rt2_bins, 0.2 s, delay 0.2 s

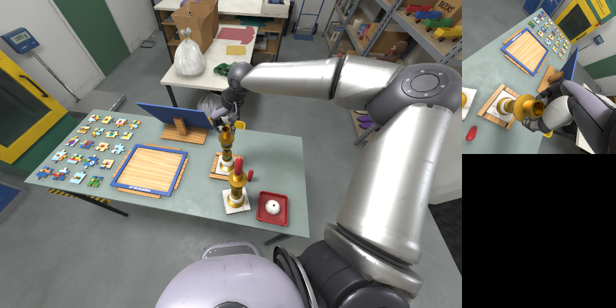R 489 -23 263, -13 -25 -96, 46 84 -28, 26, tips 13 13 104, 13 66 105, 5 37 62, -8 34 55. Base. Head -5 57. Camera 121 -8 680, 55 -5 -84, -9 -100 0

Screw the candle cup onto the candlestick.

0 128 128 128 129 127 216 173 128 128 128 128 128 128 128 128 128 128 128 128 128 128 128 128 128
